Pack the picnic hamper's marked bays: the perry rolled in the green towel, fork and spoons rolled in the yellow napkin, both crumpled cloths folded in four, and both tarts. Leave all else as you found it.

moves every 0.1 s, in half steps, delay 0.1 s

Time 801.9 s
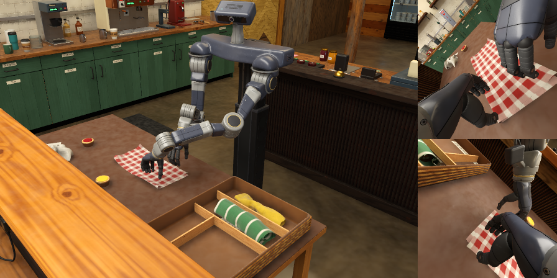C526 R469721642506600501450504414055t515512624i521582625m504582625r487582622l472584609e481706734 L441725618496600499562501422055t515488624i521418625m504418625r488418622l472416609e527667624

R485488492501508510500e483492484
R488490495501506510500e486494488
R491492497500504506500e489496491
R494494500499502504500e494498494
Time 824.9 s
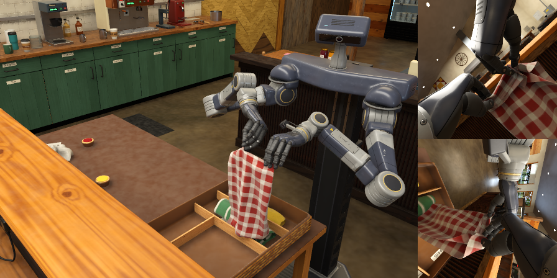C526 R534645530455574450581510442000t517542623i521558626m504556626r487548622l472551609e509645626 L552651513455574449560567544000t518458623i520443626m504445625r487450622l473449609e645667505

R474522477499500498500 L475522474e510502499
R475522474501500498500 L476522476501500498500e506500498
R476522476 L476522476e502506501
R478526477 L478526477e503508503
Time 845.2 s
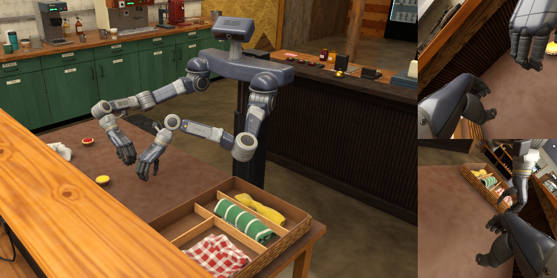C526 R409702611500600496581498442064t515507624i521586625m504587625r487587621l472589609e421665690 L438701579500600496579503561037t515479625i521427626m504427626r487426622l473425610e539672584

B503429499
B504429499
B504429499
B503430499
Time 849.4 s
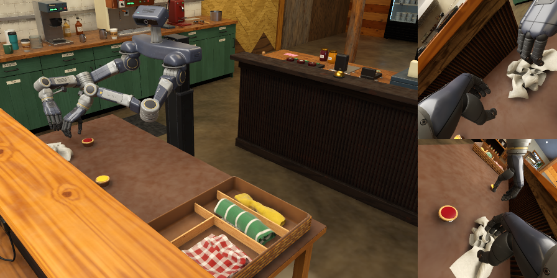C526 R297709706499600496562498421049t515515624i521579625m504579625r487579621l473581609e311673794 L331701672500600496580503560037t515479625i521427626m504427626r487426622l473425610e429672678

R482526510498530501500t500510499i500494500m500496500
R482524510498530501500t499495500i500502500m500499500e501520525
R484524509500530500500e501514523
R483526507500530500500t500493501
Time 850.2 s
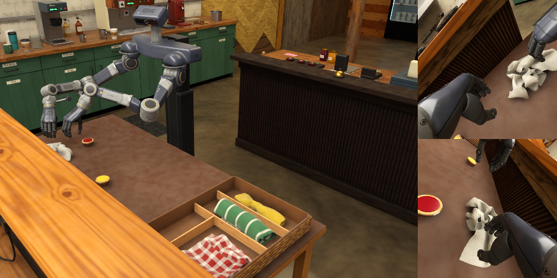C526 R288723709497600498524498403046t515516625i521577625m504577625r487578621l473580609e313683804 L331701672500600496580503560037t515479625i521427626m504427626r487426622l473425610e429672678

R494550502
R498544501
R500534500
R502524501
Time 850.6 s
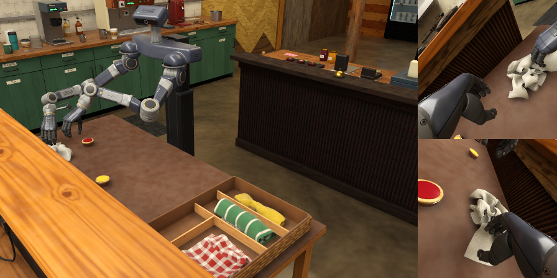C526 R287733709497600498524498403046t515516625i521577625m504577625r487578621l473580609e315686803 L331701672500600496580503560037t515479625i521427626m504427626r487426622l473425610e429672678

R502514501
hold
hold
hold
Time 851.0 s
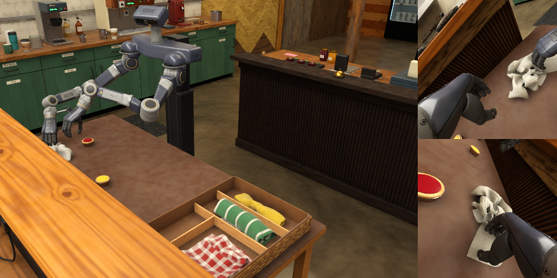C526 R287737709497600497524498403047t515516625i521577625m504577625r487578621l473580609e316687802 L332701672500600496580503560037t515479625i521427626m504427626r487426622l473425610e429672678

R502504499t500505500i500496500m500496500r500496500l500496500
R504504499t500513500i500489500m500489500r500488500l500488500
R503504497i500489500m500489500r500488500l500488500
R505504496t500512500i500490500m500493500r500494500l500493500
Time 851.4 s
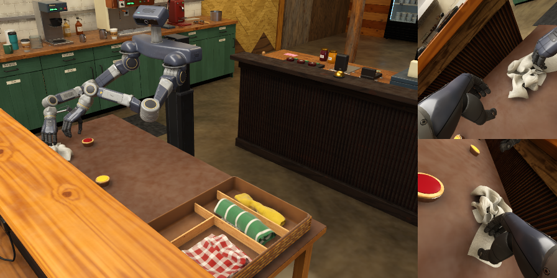C526 R287737709497600498523499403034t515521625i521570625m504570625r487570621l472572609e316687802 L332701672500600496580503560037t515479625i521427626m504427626r487426622l473425610e429672678

R505504496t501511497i500495499m500498499r500495500l500495500
R503504497t502521493i500490497m500494498r500494500l500494500
R503502497t503527490i499487496m500491498r500494500l500494500
R503500497t502519493
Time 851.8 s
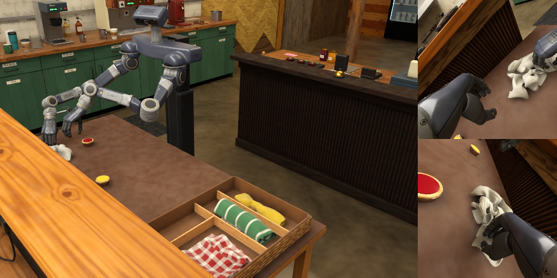C526 R287737708497600498524499403006t516540621i521559623m504563624r487562621l472564609e316687801 L331701672500600496580503560037t515479625i521427626m504427626r487426622l473425610e428672678

R505498496i500492498r500497500l500497500
Rt501507498i500493498r500497500l500497500
R503500497t501502500i500495499m500498500r500497500l500497500
R503500497t500499501i500497500r500497500
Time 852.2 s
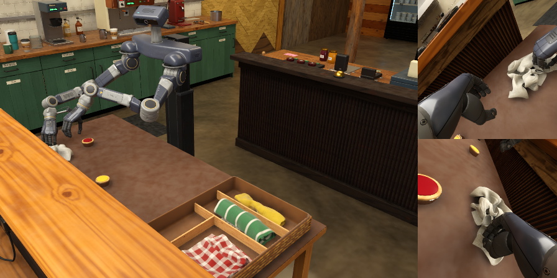C526 R287737707497600497524498403000t516544620i521558624m504560624r487558621l472560609e316687801 L332701672500600496580503560037t515479625i521427626m504427626r487426622l473425610e429672678

Rt500497502i500498500m500498500l500498500
R502500499t500495502r500498500
Rt500495502i500499500m500499500l500498500
Rt500494502r500499500
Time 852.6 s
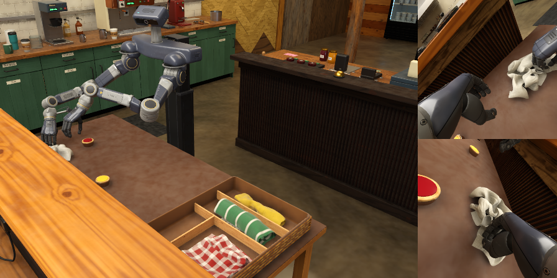C526 R287737706497600497524498403002t516541622i521558625m504558624r487555621l472557609e316687800 L332701672500600496580503560037t515479625i521427626m504427626r487426622l473425610e429672678

Ri500501500
Rt500498501i500499500r500499500
R501502504t501508498i500495499m500498500
R501500504502500501500t502518493i500490496m501495498
R502502506504500501500t502522490i499487495m501493497l500499500
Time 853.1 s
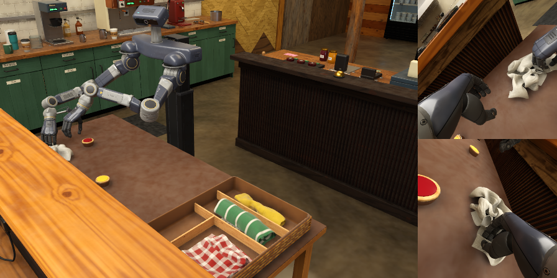C526 R287737706497600497524498403004t516539623i521557625m504558624r487554621l472556609e316687800 L331701672500600496580503560037t515479625i521427626m504427626r487426622l473425610e429672678

R501502504504500501500t502521490r500499500e495490497
R501502504
R499502504502500501500t503520491l501499500
R501502504i500488495m500493498r500499500
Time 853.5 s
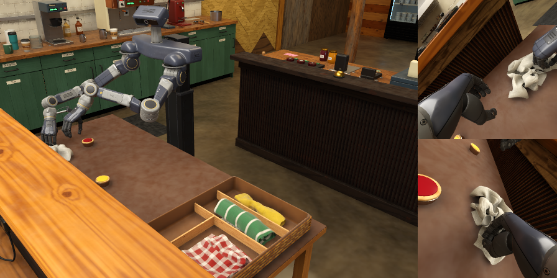C526 R287737707496600500523501403000t515542622i520556624m505557624r487553621l472555609e315685800 L332701672500600496580503560037t515479625i521427626m504427626r487426622l473425610e428672678

Ri500487495
Rl500499500
Rt503520491m500492497r500499500
Rt503521491l500499500
Ri498487495
Rt503521490i498486495r500499500l500499500
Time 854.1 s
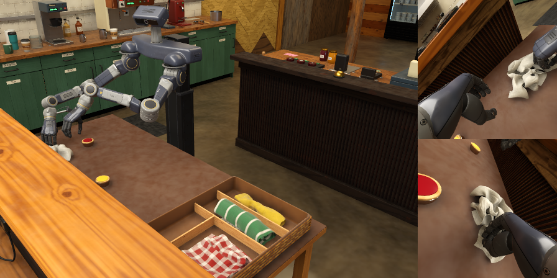C526 R287737707496600500523501403000t515543622i522556625m504556625r487552621l473554609e315685800 L332701672500600496580503560037t515479625i521427626m504427626r487426622l473425610e428672678

hold
Rm501492497l500499500
Rt503522490i500485494r500499500
Rl500499500
R501494504m501491496
R501486504r500499500
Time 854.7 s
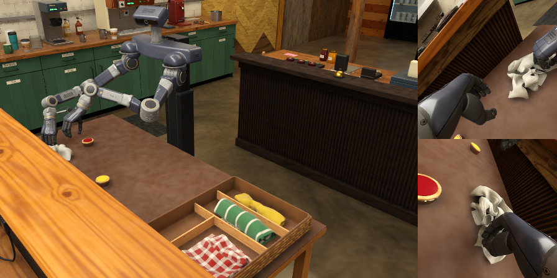C526 R287737707496600500523501403000t515542623i522556625m504556626r487550622l472552609e315685800 L331701672500600496580503560037t515479625i521427626m504427626r487426622l473425610e428672678

R502478499i498485494
R503470497t502522489i498485494l500499500
R505466496
R505470496
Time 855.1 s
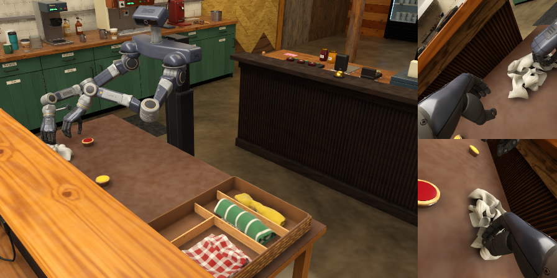C526 R287732706496600501523501403000t515543622i521555625m504554625r487549622l472551609e315684800 L331701672500600496580503560037t515479625i521427626m504427626r487426622l473425610e428672678

R504482499i499485494
hold
hold
hold
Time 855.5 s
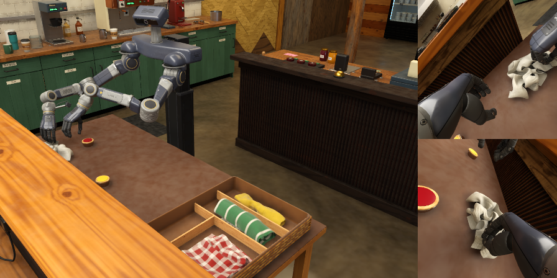C526 R288729706496600501524501403000t515544622i522555625m504554625r487549622l472551609e314683800 L331701672500600496580503560037t515479625i521427626m504427626r487426622l473425610e429672678

hold
hold
R500498500
hold
R502498499
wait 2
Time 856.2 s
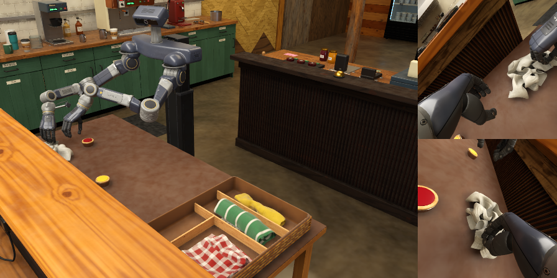C526 R287729706496600501524501403000t515544622i522555625m504554625r487549622l472551609e314682799 L331701672500600496580503560037t515479625i521427626m504427626r487426622l473425610e429672678

R505468494493500498500 L521492500509498508500t500503500i500497500m500497500r500497500l500497500
R507438489487500498500 L542486500515496516500t500505500i500495500m500496500r500495500l500495500
R509426487484500496500e491484505 L552484499518496519500
R509426487484500496500e490482503 L550482499518496519500
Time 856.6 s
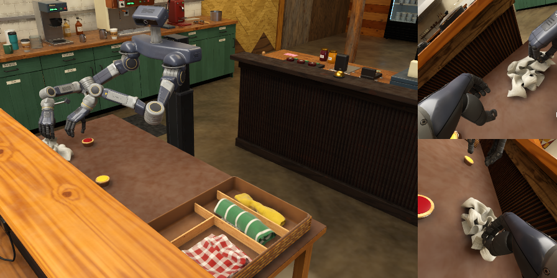C526 R288718703498600492524493403000t515544622i522554625m504554625r487549622l472551609e313681801 L338699672490599505578505562045t515483625i521423626m504423626r487422622l473420610e438677677

R506426486484500496500e494484500 L548484498518496518500
R507428488484500494500e495488497 L546484499518496518500
R505426490480500496500e497494503 L546484499520496517500
R506422494475500495500e497498509 L546484499520496517500
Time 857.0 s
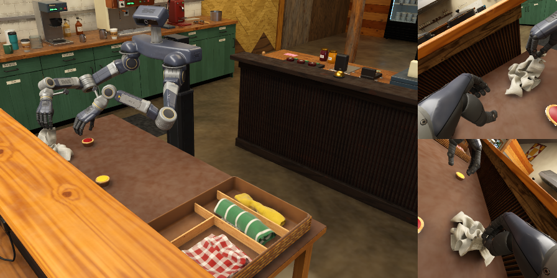C526 R290704700501598481523482404000t515544622i522554625m504554625r487549622l472551609e311678801 L347696672477596517576507565046t515484625i521422626m504423626r487422622l473420610e448683679

R507422496473502494500e498502509 L546484501518494518500
R507424496472502492500e500502506 L547486503518494518500
R505424496474500491500 L541490504518496518500
R505424496475500493500 L533492507518496519500
